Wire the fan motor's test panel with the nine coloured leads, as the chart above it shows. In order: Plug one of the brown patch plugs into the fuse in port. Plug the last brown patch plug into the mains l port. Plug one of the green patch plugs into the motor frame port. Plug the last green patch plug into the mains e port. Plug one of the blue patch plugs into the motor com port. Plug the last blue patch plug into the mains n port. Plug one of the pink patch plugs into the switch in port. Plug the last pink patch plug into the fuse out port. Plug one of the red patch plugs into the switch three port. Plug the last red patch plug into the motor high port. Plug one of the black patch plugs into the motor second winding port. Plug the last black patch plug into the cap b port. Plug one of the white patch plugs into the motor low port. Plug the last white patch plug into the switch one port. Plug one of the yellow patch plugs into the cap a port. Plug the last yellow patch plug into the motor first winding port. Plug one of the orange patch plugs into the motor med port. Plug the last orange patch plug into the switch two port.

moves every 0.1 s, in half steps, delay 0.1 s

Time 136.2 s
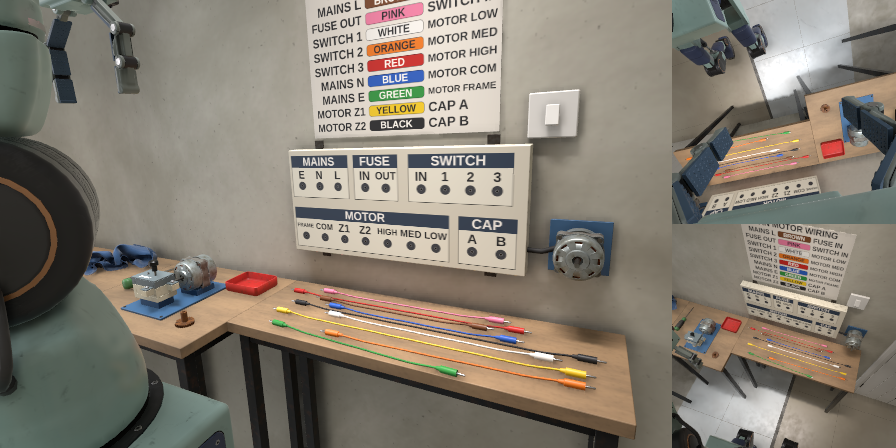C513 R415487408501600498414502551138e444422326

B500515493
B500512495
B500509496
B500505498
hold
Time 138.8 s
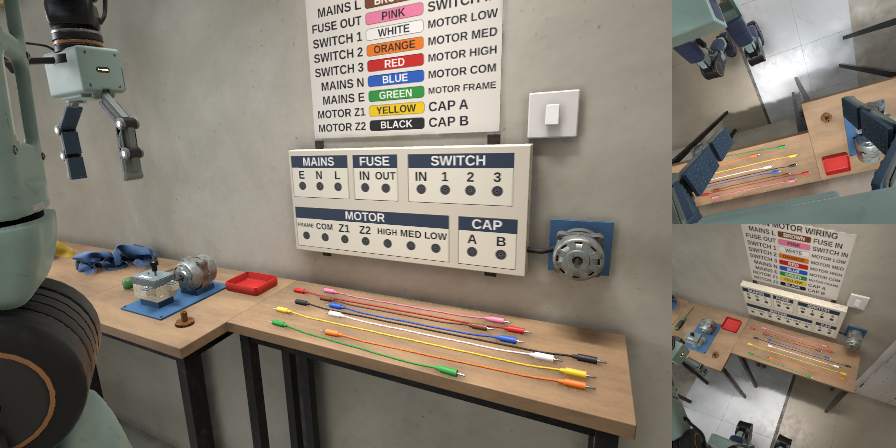C513 R412518411501600498415502552138e439452329

R500540500e500542500
R500542500e500542500
R500540500e500542500
R500542500e500542500
R500540500e500542500
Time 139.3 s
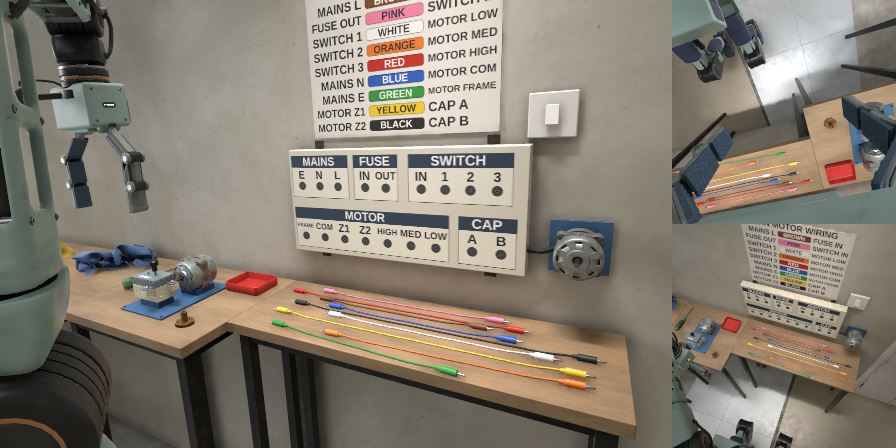C513 R412530411501600498415502552138e438464329

R500542500e500542500
R500544500e500542500
R500544500e500542500
R500542500e500542500
R500540500e500542500
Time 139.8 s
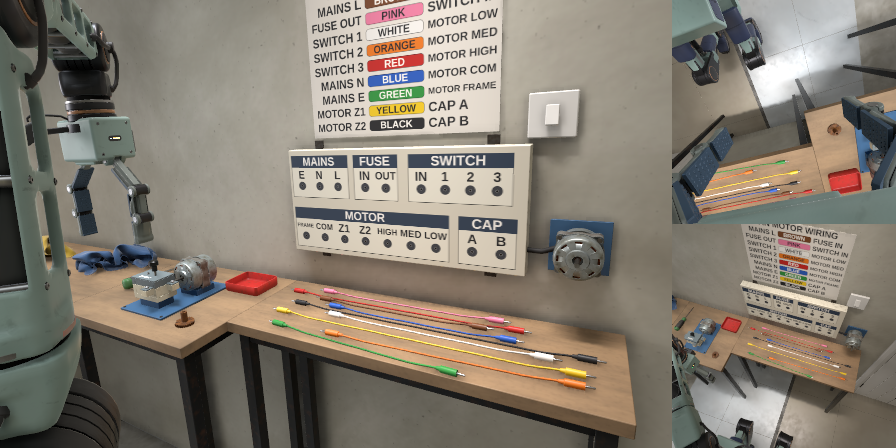C513 R412541411501600498415502552138e439475329

R500538500e500542500
R500542500e500542500
R500542500e500542500
R500540500e500542500
R500542500e500542500
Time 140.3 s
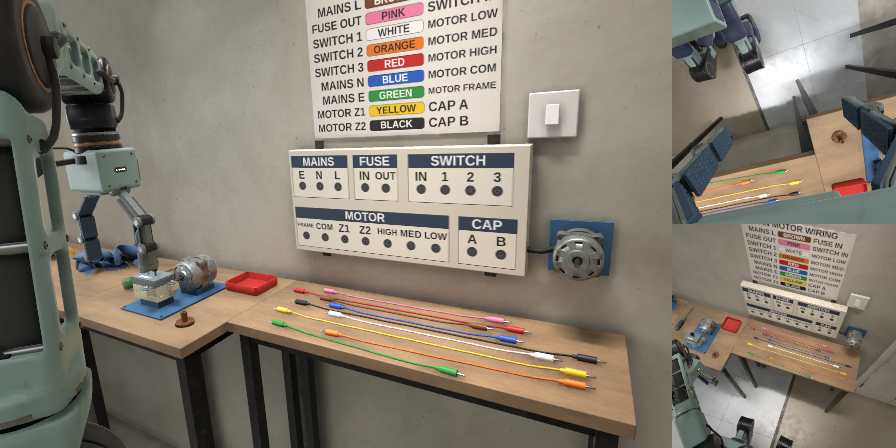C513 R412552411501600498415502552138e439487329

R500540500e502540500
R500534500e502540502
R500526500e504538503
R500518500e504528503
Re500512500
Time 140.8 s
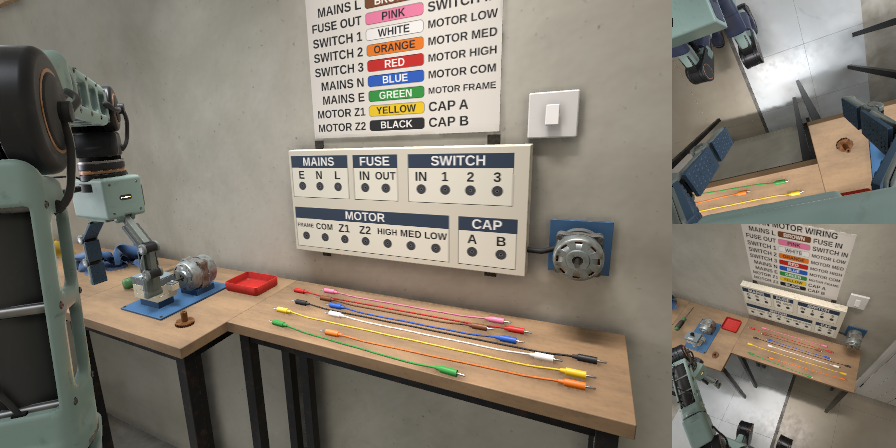C513 R412561411501600498415502552138e439497329

R500504500
hold
hold
hold
R521508518500510500460
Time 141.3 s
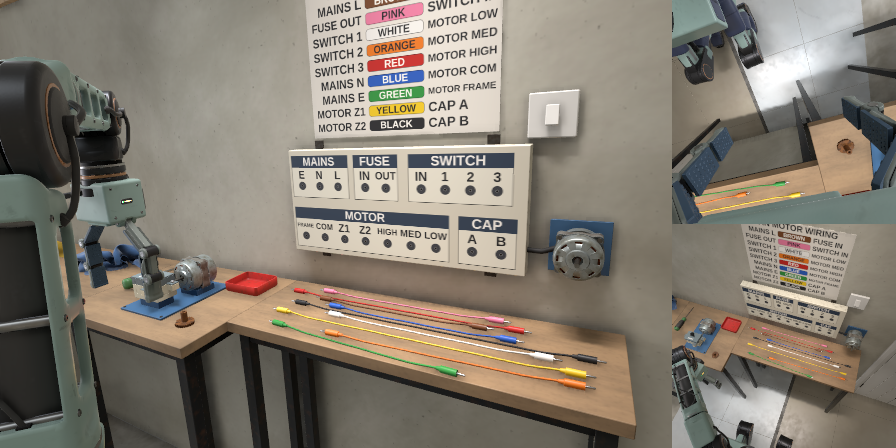C513 R412562411501600498415502552138e439497329

R546518537500520500460
R572528553500528502460
R580530555502534500460
R594532557502538498460
R596532553502538498460
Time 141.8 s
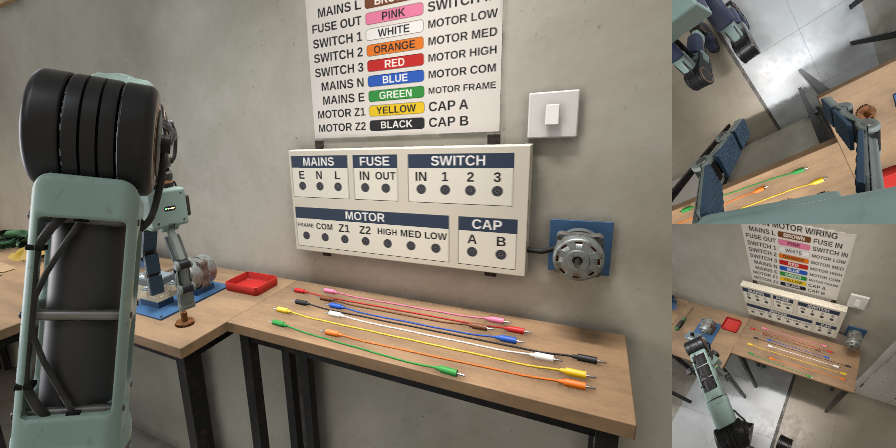C513 R430569424501600498432502573084e455500341

R597532548503538496460
R602532542503540494460e539514523
R602528534505538495463e536514516
R607528527505538495500
R608526521503538492500
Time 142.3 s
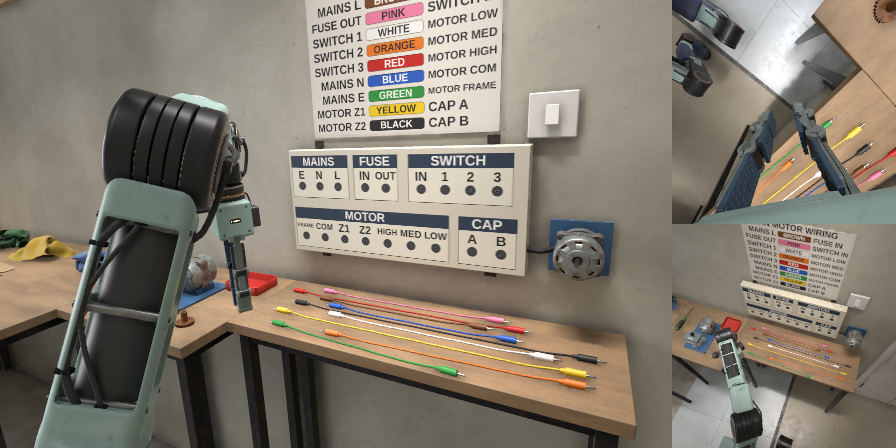C513 R458577434504600500462501593018e465504347

R610524519504538489500
R609524517504536487500
R609522515502536486500
R609522515503536484500
R607520517501534482500e526522527
